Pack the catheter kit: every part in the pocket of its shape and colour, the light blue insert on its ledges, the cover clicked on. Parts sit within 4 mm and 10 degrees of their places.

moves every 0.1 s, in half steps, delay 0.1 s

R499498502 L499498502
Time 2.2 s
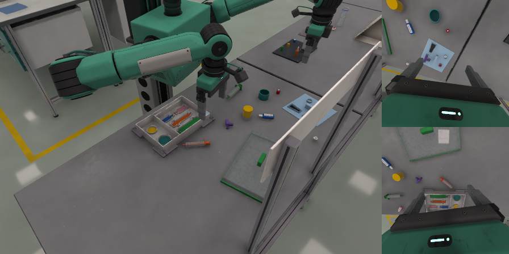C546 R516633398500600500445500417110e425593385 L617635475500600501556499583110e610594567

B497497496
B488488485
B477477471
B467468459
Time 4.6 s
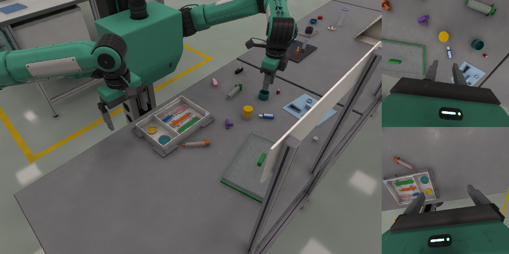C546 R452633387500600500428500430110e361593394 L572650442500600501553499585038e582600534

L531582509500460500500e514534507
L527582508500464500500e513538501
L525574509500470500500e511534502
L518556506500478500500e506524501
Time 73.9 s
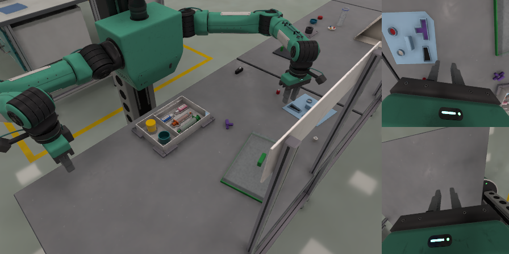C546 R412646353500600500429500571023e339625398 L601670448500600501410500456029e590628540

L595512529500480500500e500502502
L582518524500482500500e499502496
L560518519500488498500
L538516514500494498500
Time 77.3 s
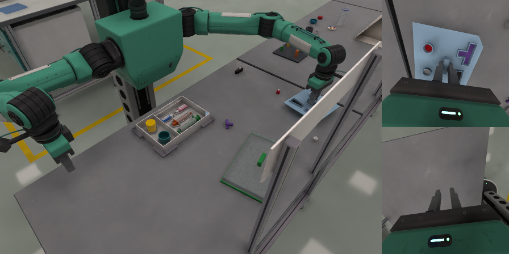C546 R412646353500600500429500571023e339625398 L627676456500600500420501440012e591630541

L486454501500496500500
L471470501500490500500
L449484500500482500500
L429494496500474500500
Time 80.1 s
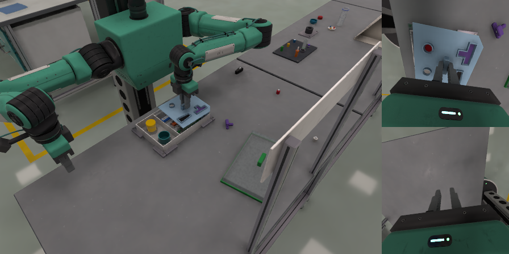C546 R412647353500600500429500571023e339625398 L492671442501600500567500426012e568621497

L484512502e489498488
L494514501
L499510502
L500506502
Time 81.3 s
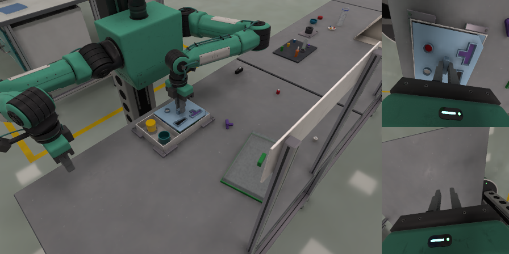C546 R412646353500600500429500571023e339625398 L488676442501600494570495429012e566622495

L500502510
L500502510
L501502506
L500504502504500501500
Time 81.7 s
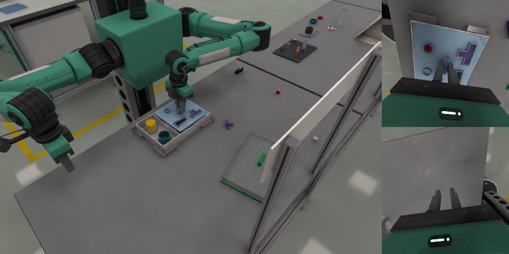C546 R412646353500600500429500571023e339625398 L488677443501600494570495429012e567623495

L500508502506500501500
L500510500506500499500
L500508500504500499500
L500506500504500501500
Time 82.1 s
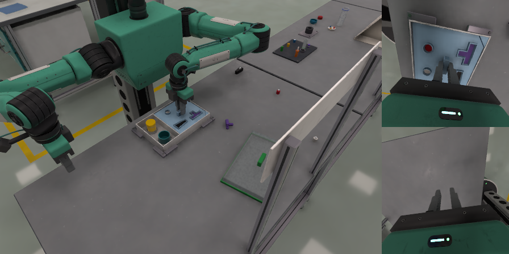C546 R412646353500600500429500571023e339625398 L489679442501600499570498429012e566624494

L500504502
L499502502
hold
hold
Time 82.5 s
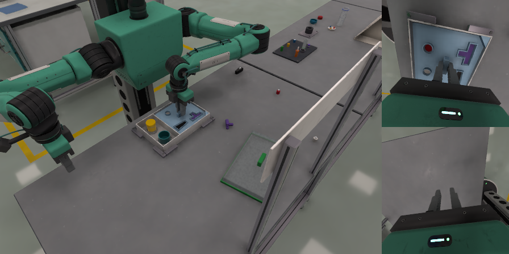C546 R412646353500600500429500571023e339625398 L488680442501600500570499429012e565625494

L500498502
L500498502500500500514
hold
hold
hold
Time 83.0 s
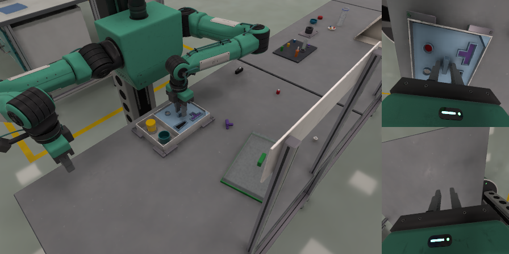C546 R412646353500600500429500571023e339625398 L488680442501600500570499429026e565625494

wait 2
L500490502
L500480502
L499464504
L501452506
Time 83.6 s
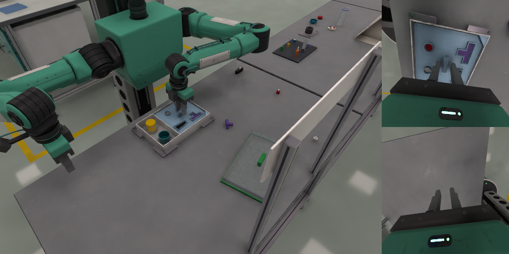C546 R412646353500600500429500571023e339625398 L488676442501600500570500429026e565623494

L509458512500496500500
L518474523500488500538
L532486542500480500500
L545494559500472500500
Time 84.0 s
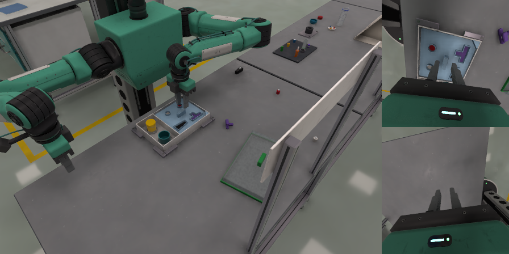C546 R412647353500600500429500571023e339625398 L491670446501600500574500433041e567620496

L556498573500464500500e549492571
L562500580500460500500e553492584
L562500582500458500500
L562500582502458500500
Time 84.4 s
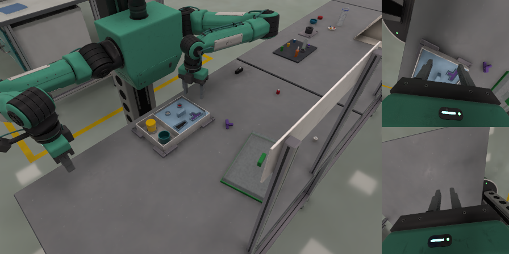C546 R412647353500600500429500571023e339624398 L504670461501600500590499456064e578618512

L565498583502458500500
L565498583500458500500
L565498583500458500500
L565500583502460500500e524502622
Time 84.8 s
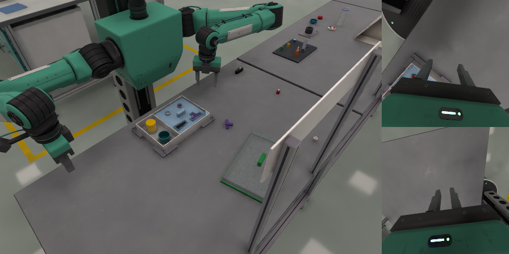C546 R412646353500600500429500571023e339625398 L518670479500600500599500487064e588619535

L565500583502460500500
L562498582500458500500
L562498582500458500500
L565500583502458500500
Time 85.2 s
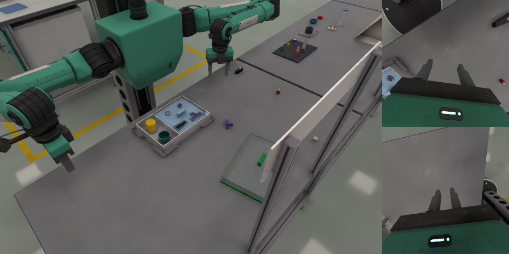C546 R412646353500600500429500571023e339625398 L532670497500600500598500518064e592621563

L565500583502458500500
L565500583500458500500
L562502582500458500500
L562508580500460500500
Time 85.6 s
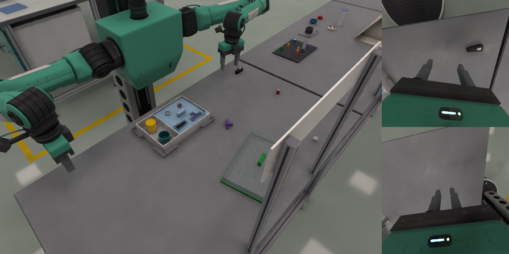C546 R412646353500600500429500571023e339625398 L546670514499600500587501548064e587626594

L558514573501464498500
L550516564501468498500
L536516547500476500500
L521514530500486500500
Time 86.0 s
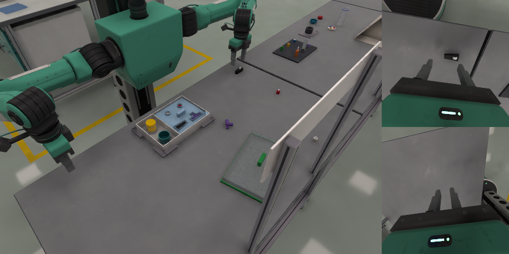C546 R413646353500600500429500571023e339625398 L558673529500600500572500570064e576632618

L511508514
L503502505500498500500
hold
L498498500
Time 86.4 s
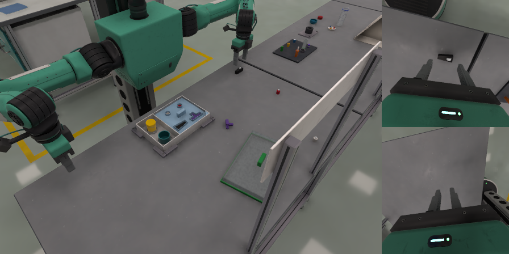C546 R413646353500600500429500571023e339624398 L560675532499600500569500573064e572633623

hold
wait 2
L498500500
hold
hold
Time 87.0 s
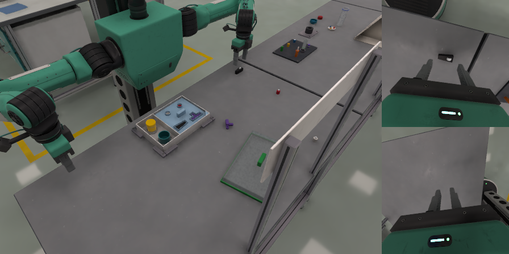C546 R413646353500600500429500571023e339625398 L560675532500600500569500573064e572633623

hold
L500510500
L500524502
L500536502
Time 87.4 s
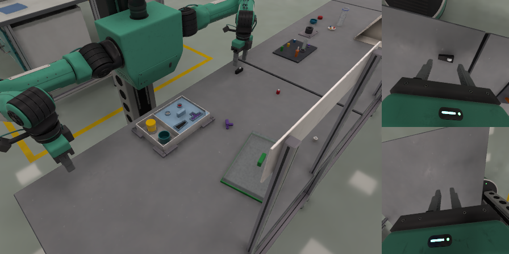C546 R413646353500600500429500571023e339625398 L560678532499600500569500573064e572633623

L499544502
L498540500
L500530502500500498497
L500518502500500498496
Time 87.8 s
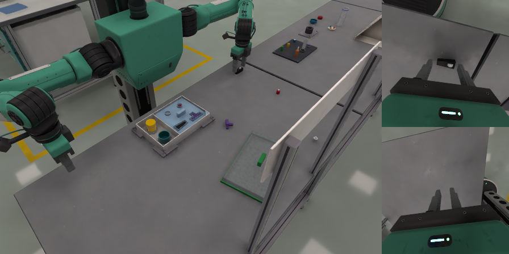C546 R413646353500600500429500571023e339625398 L560685532500600500569500573064e571634624

L499510502
L500502500500498500497
hold
L500498502500500500500
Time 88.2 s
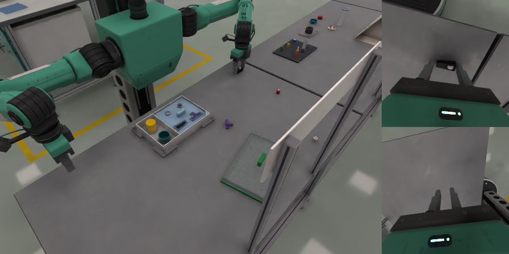C546 R413646353500600500429500571023e339625398 L560688532500600500568500573057e571635624

L499498502500500500497
L499500502
L498500500500500500497
hold
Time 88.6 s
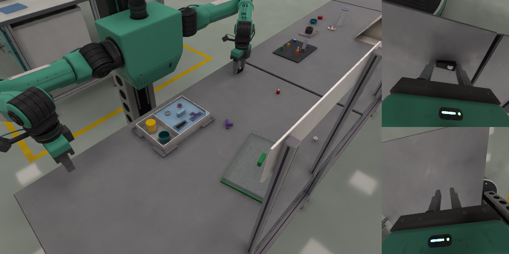C546 R413646353500600500429500571023e339625398 L560688532500600500568500573051e571635623

hold
L500500502500500500497
hold
L500498502500500500497
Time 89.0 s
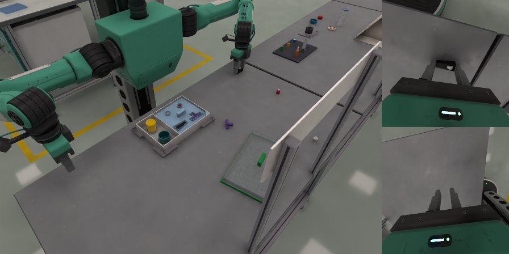C546 R413646353500600500429500571023e339625398 L560688532500600501568500573048e572635623

L499498502
hold
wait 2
L500490502
L500478502
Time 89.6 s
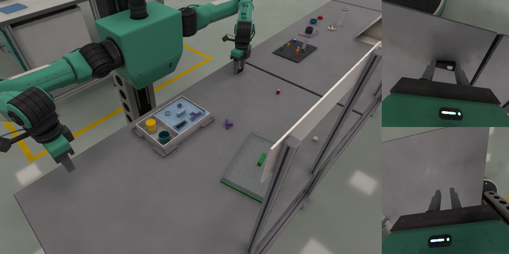C546 R413646353500600500429500571023e339625398 L560687532500600501568499573047e572634623

L498460500
L498444500500502500500
L494438493500508500500
L486440483500518500500e521482468
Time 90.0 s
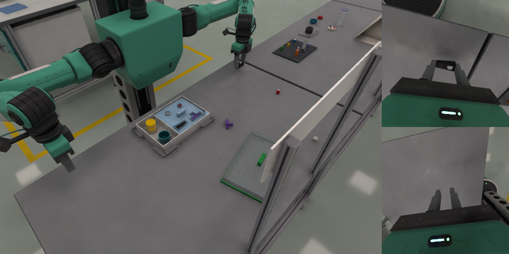C546 R413646353500600500429500571023e339625398 L560678531500600500569500572047e572634623

L473454465500532500500e535476449
L466472451500544500500e543472430
L457486438500554500500e549476412
L451494433500560500500
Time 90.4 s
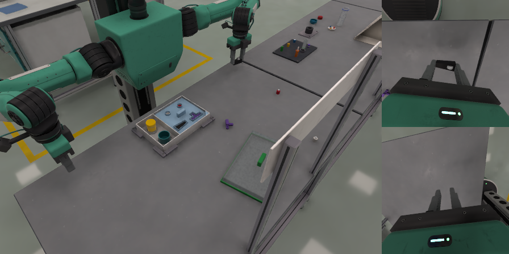C546 R413646353500600500429500571023e339625398 L554669522500600500586499551047e579629612

L449500430500564500500
L450500427499564502500
L450498427499562502500
L451498429500562500500
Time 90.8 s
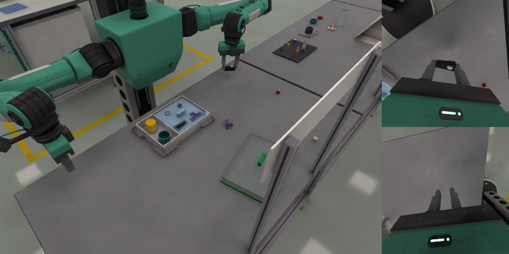C546 R413646353500600500429500571023e339625398 L541669504500600501600500500047e590624583

L451500429500564500500e516486385
L451500429498564500500e507486389
L451498429498564500500
L451498431498564500500
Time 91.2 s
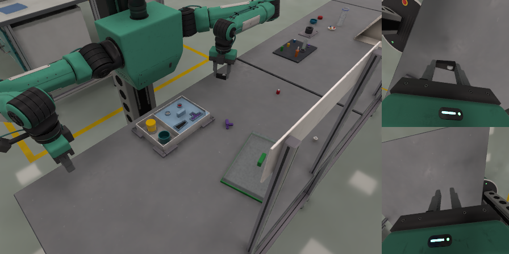C546 R412646353500600500429500571023e339625398 L532669490500600501591500458047e592622563

L451498429498562500500
L451498429498562500500
L451500429500564500500
L451500431500564500500e474502406
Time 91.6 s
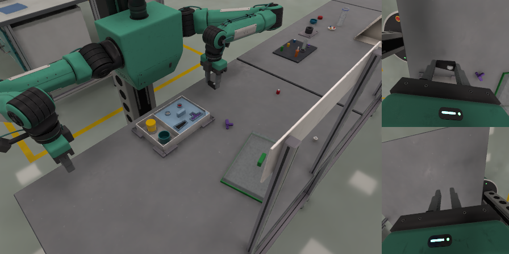C546 R412646353500600500429500571023e339625398 L520669472500600501556500417047e588622534

L451498431498562500500e469498413
L451498429498564500500
L451498429498564500500
L453498431498564500500
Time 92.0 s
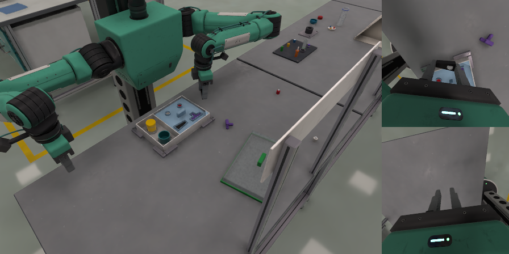C546 R412646353500600500429500571023e339625398 L510669458501600501517501401047e582622519

L453498431498564500500
L451498429498562500500
L451502429498562500500
L451504431498562500500e448504436
